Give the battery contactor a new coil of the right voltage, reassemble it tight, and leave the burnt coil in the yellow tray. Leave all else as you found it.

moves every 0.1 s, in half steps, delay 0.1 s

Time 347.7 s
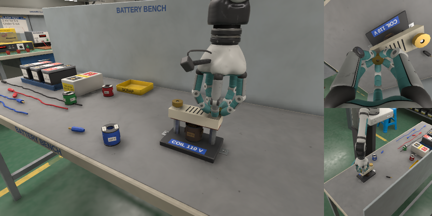C525 R531548350501600500529500596023t500480646i519494646m511516645r488516646l482494646e447427337

R496496498500394500500
R496496498500394500500
R496494498500396500500
R496494498500396500500
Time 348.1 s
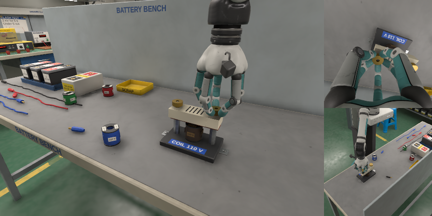C525 R530548350500600501450500587023t500480646i519494646m511516645r488516646l482494646e447427337

R496496498498394499500
R496494498498394499500
R496494498500402500500
R496496498500440500500i483506490l519507488
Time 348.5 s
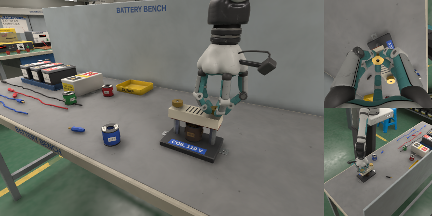C525 R530548350500600500403500525023t500479646i519493646m510515645r488516646l482494646e447427337

R496496498500480500500
R498494499500496500500
hold
hold
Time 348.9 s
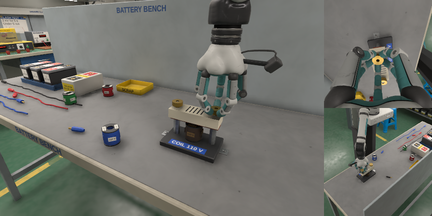C525 R530548350500600500400500507023t500480646i519493646m511515645r488516646l482494646e447427337

R496496498500502500500t500510495i487505493m493489493r509486491l515505492
R496496498500504500500t500504499i496502498m497496498r503495498l505502498
R498496499500506500500t500499500i501500500m500501500r500501500l499500500
R498496499498510499500
R496496498498536499500t500499499m500500499r500500499
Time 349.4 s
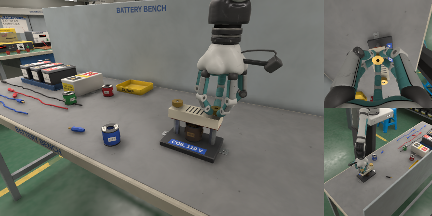C525 R530547350499600500400499510025t500479646i520493646m511516646r488517647l481494647e447427337

R497498501500566500500i501500499m500500499r500500499l500499499
R497498501500586500500t500497500i503499500m502502500r498501500l498498500
R498498499500598500500t500495500i506498500m504506500r496505500l494496499
R498498499501602498500t500495501m505507501l493496500
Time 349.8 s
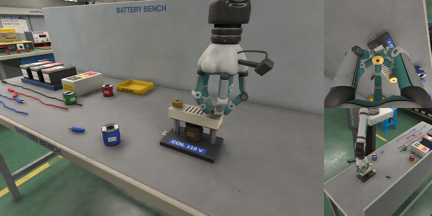C525 R530547350500600500414500552028t500477646i521493646m513517646r487518646l478494647e447427337

R496498500500602500500i504499501m503505501l495498500
R496496500500604500500m501502501l498500501
R497498501500604500500t500499500
R498498499500602500500
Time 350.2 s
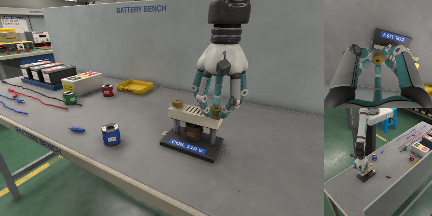C525 R530547350500600500476500597040t500472647i527491646m517523646r484522646l472491646e447426337

R498498499500602500500
R498496499500602500500
R496496500500602500500
R496498500500604500500
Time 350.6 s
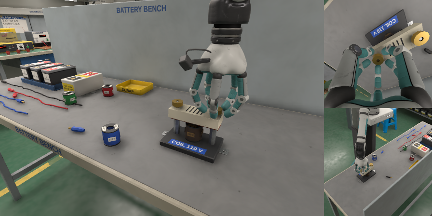C525 R530547350500600500552500586040t500472646i527491647m516523647r484523646l473491647e447427337

R497498501500604500500
R498498499500602500500
R498498499500602500500
R498498499500604500500
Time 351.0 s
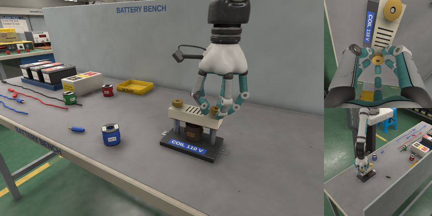C525 R530547350500600500597500524040t500472646i527491647m516523647r484523646l473491647e447427337

R498496499500604500500
R496496500500602500500
R496498500500602500500
R498498499500602500500
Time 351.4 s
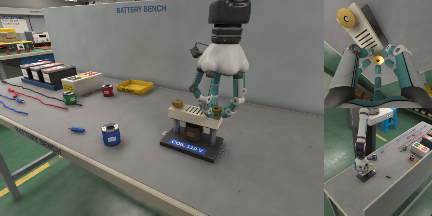C525 R530547350500600500585500448040t500472646i527491647m516523647r484523646l473491647e447427337

R498498499500602500500
R498498499500604500500
R496496500498604499500
R496496500498602499500
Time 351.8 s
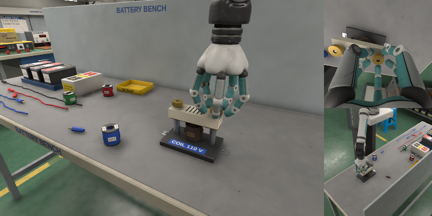C525 R530547350499600500523500403040t500472646i527491647m516523647r484523646l473491647e447427337

R497498501501602498500
R498498499501604498500
R498496499500604500500
R498498499500602500500
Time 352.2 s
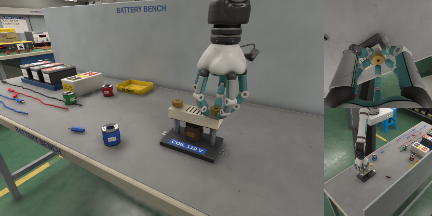C525 R530547350500600500447500415040t500472646i527491647m516523647r484523646l473491647e447427337

R498498499500594500500
R496498500500558500500
R496498500500520500500
hold
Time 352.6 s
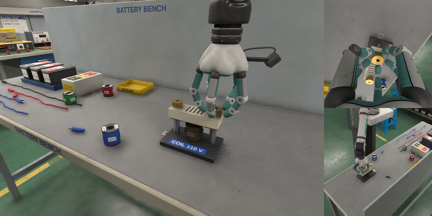C525 R530547350500600500407500463040t500472646i527491647m516523647r484523646l473491647e447427337

R498496499
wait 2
Rt500503500i497501500m498497500r502498500l504501500
R497498501500498500500t500507500i493503500m496494500r504495500l506502500
R497498501500496500500t500509500i495502500r504495500
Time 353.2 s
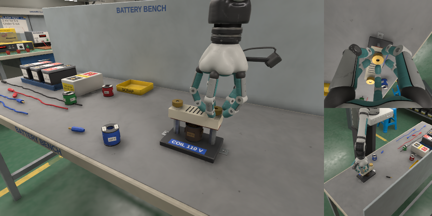C525 R530547350500600500407500465039t500472646i527491647m516523647r484522646l473491647e447427337

R498498499500492500500t500505500i495502500m497495500l506502500
R496498498500478500500t500504500i495502500m497496500r503496500l506502500
R496498498500458500500t500502499i496501498m498496498r502497499l504501498
R496498500500430500500t500507496i491503495m495493495r505493495l509503494
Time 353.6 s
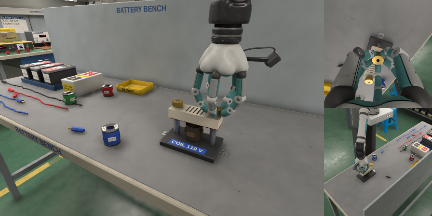C525 R530547350499600500410500456026t500479647i521494647m512517647r488517647l479493648e447427337

R496498500501408498500t500511494i486504491m492489492r508489492l514505491
R497496501501398498500t500511494i485504491m492488492r509489492l515505491
R497494501500394500500t500512493i483504490m491487491r510488491l516505491
R496494500500394500500t500513492i481504489m490485490r511486490l518505489
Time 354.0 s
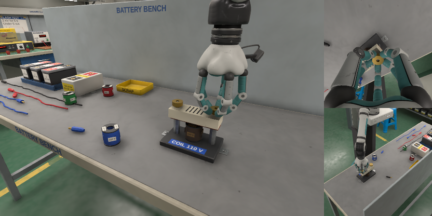C525 R530548350500600500454500411023t500480646i520495646m511516646r488516645l481494646e447427337

R496494500500394500500t500513493
R496494500500394500500m489485490
R497494501500396500500
R496494500500396500500
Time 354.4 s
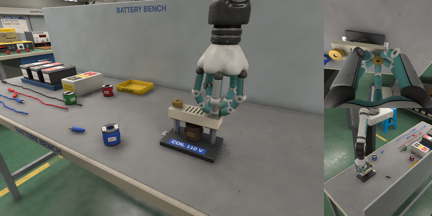C525 R530548350500600500533500406022t500481645i520495646m512516646r489516645l481494645e447427337

R496494500500394500500
R496494500500394500500
R496494500500394500500i481503489l518504490
R496494500500394500500
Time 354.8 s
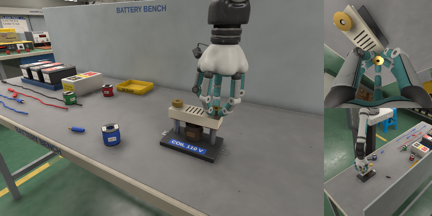C525 R530548350500600500591500458022t500481645i519495646m511516646r489516645l481494645e447426337

R496494500500394500500
R496494500500396500500
R496494500500396500500i481502490r512486490
R496494498500396500500
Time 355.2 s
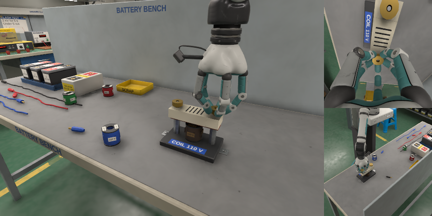C525 R530548350501600500593500536022t500481645i519495645m511516645r488515645l481494646e447426337

R496494498500398500500
R496494500500400500500
R496494500500400500500
R496494498500400500500
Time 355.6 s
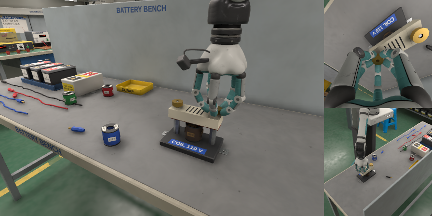C525 R530547350500600500541500591022t500481646i519494646m511515645r488515645l481494646e447426337

R496494498500400500500
R496494498500400500500
R496494498500400500500
R496494498500400500500
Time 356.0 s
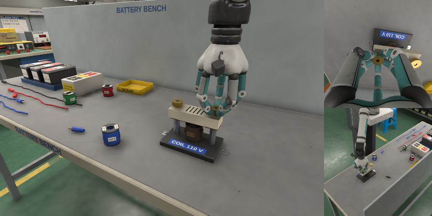C525 R530547350500600500466500594022t500481646i519494646m511515645r488515645l481494646e447427337

R496494498500400500500i481502489m490486490r512487490l519503489
R496494498500398500500
R496494498501396498500
R498494499501418498500
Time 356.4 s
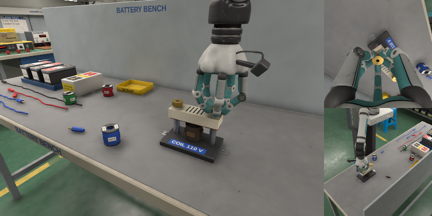C525 R530547350499600500410499544022t500480646i519494646m511515645r489515645l481494646e447427337

R498494499500462500500
hold
hold
hold
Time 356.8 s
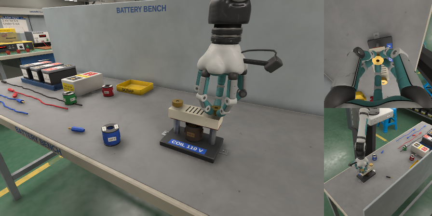C525 R530547350500600500400500508022t500480646i519494646m511515645r489515645l481494646e447427337

Rt500514492i480501489
R498492499
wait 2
Rt500507496i490501495m494493495r506493495l510501495
R498492499500502500500t500499500i499500500m500499500r500499500l501500500
R498492499500504500500i501500500m500501500r500501500l499500500
R498492499500510500500r500501500
R498494499498536499500t500500499i500500499m500500499r500500499l500499499
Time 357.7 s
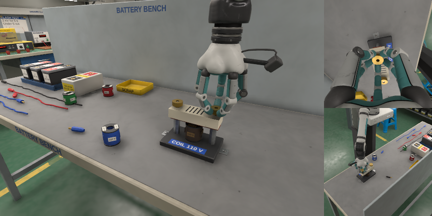C525 R530547350499600500401499510026t500479646i521493647m512516646r488517646l479494647e447427337

R498498499498566499500t500499499i501499499m500500499r500500499l500499499
R497498501500586500500t500495500i504498500m503504499r497503499l496498499
R496498500501596498500t500494501i506498501m503506500r496505500l494498500
R496498498500602500500t500495501m503506501r495506501
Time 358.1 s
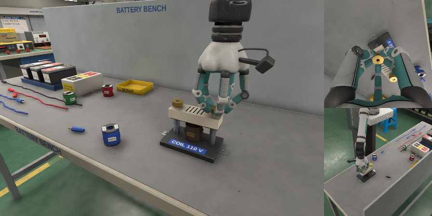C525 R531546350500600500415500552029t500477645i522493645m514518646r487519645l478493646e447426337

R496498498500604500500m502503501r498503501l497499501
R497498501500602500500
R497498501500602500500t500499500i501500500
R497498501500602500500
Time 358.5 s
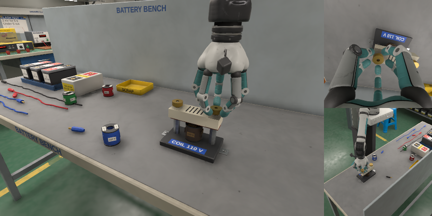C525 R531546350500600500476500597040t500472646i526491646m517523646r483523646l473491646e447426337

R496498498500602500500
R496498498500602500500
R498498499500604500500
R497498501500604500500
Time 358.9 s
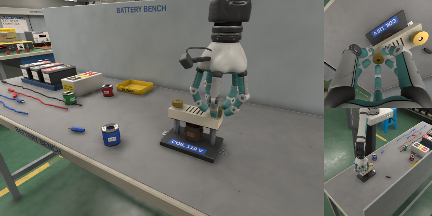C525 R530547350500600500551500586041t500472646i527491646m517523646r483523646l473491646e447426337

R497496501500602500500
R497496501500602500500
R498498499500602500500
R496498498500602500500
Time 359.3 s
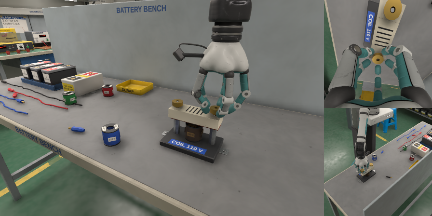C525 R531546350500600500597500524041t500472646i527491646m517523646r483523646l473491646e447426337

R496498498500602500500
R498496499498602499500
R497498501498604499500
R497498501501604498500
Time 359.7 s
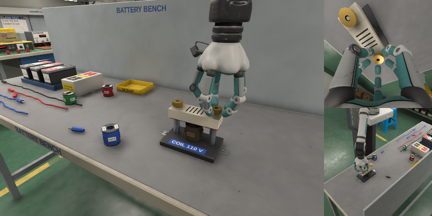C525 R531547350499600500586500449041t500472646i527491646m517523646r483523646l473491646e447427337

R496498498501602498500
R496496498500602500500
R497496501500602500500
R497498501500602500500
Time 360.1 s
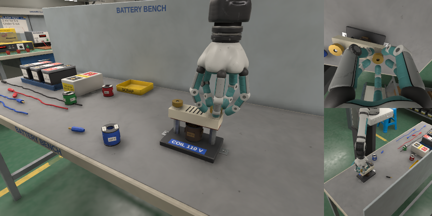C525 R530547350500600500524500403041t500472646i527491646m517523646r483523646l473491646e447426337

R498498499500602500500
R498498499500602500500
R498498499500602500500
R496498500498604499500
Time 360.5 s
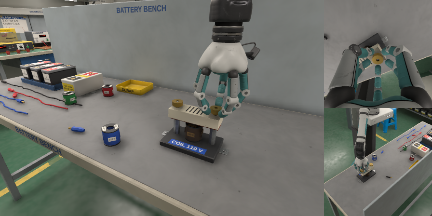C525 R531547350499600500449500414041t500472646i527491646m517523646r483523646l473491646e447427337

R496496500498596499500
R497496501501558498500
R498498499500520500500
hold
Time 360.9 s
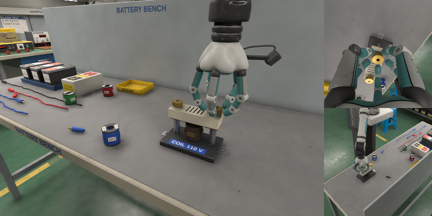C525 R530547350500600500407500462041t500472646i527491646m517523646r483523646l473491646e447426337

hold
hold
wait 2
R496500500
hold
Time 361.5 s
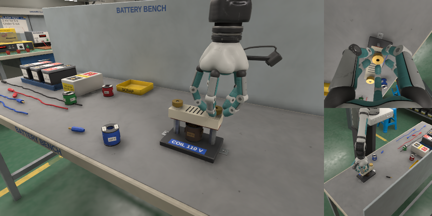C525 R530547350499600500407499464041t500472646i527491646m517523646r483523646l473491646e447427337

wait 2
Rt500503500i497501500m498498500r501498500l503501500
R498498499501498498500t500506500i494502500m496495500r503495500l506502500
R498498499501496498500t500509500i491503500m494492500r505493500l509503500
R498496499500492500500t500504500i495502500m497496500r503497500l505502500
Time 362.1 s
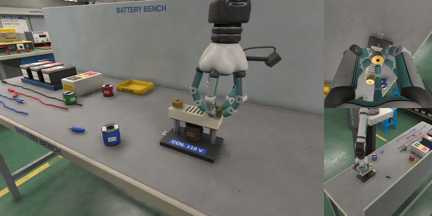C525 R530547350500600500407500463036t500474646i525492647m515521646r484521646l475492647e447427337

R497496501500478500500t500504500i495502500m497496500r503496500l505502500
R496498500500458500500t500503499i497501498m498497498r502498499l504501498
R496498500500430500500t500508496i489503494m493489494r506491495l511504494
R498498499500408500500t500512493i482505489m490484489r510487490l517507489
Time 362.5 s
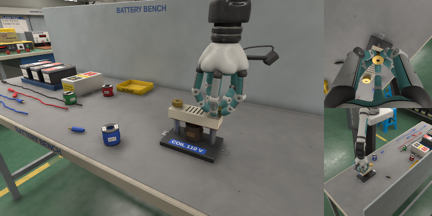C525 R530547350500600500415500447026t500479647i520494647m512518647r488517646l480493647e447426337

R498496499500398500500t500513493i481505489m489483489r510486491l518508489
R496496498500394500500t500514493i480505489m488482488r511486490l519508489
R496496500500394500500t500513493m489482488l518509489
R497496501500394500500
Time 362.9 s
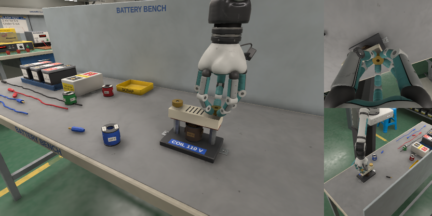C525 R530547350500600500474500403023t500480646i519495646m511517646r489515645l482493646e447427337

R498496499500394500500
R496496498500396500500
R496496498500396500500
R498496499500394500500
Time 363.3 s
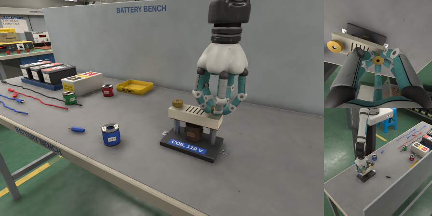C525 R530547350500600500552500414023t500481646i519495646m511517646r489516645l482493646e447427337

R497496501500394500500
R497496501500394500500
R498496499500394500500i480504489m489481488l518509489
R496496498500396500500
